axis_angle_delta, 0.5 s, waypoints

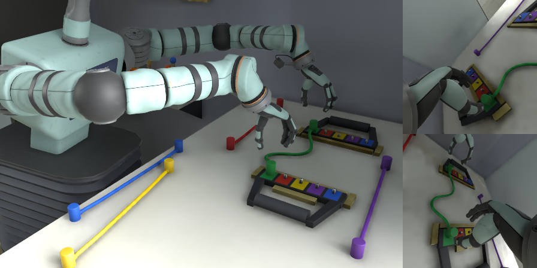R 637 1 98, 0 0 -100, 77 64 0, 48, tips 12 9 105, 20 70 105, 5 69 105. L 687 287 97, 0 0 -100, -99 17 0, 48, tips 12 -9 104, 20 -70 105, 5 -70 105. Base. Camera 823 -825 516, -37 83 -43, 91 40 0

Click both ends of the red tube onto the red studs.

right position: -0.1 -0.1 0.1; gripper: 4.8; thumb: 0.0 0.0 0.0; index: 0.0 0.0 0.0; middle: 0.0 -0.1 0.0
left position: -0.1 -0.1 0.1; rotation: 0.35 -0.94 -0.04 0.1; gripper: 4.8; thumb: 0.0 0.0 0.0; index: 0.0 0.0 0.0; middle: 0.0 0.0 0.0
base: -3.2 -1.7 0.0
